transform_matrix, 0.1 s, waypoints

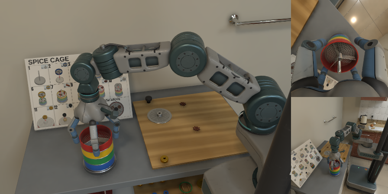R 375 488 130, 0 0 -100, 3 100 0, 110, tips 0 -65 160, 71 0 159, 0 64 160, -70 0 160. Base. Camera -318 449 744, 81 -16 -56, -20 -98 -1
matrix: -1.000 0.027 0.000 0.375 0.027 1.000 0.002 0.488 0.000 0.002 -1.000 0.130; gripper: 0.110; thumb: 0.000 -0.065 0.160; index: 0.071 0.000 0.159; middle: 0.000 0.064 0.160; ring: -0.070 0.000 0.160
base: 0.000 0.000 0.000

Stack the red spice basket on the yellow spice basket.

matrix: -1.000 0.027 0.001 0.376 0.027 1.000 -0.006 0.487 -0.001 -0.006 -1.000 0.130; gripper: 0.160; thumb: 0.000 -0.092 0.158; index: 0.120 0.000 0.142; middle: 0.000 0.091 0.158; ring: -0.119 0.000 0.142
base: 0.000 0.000 0.001
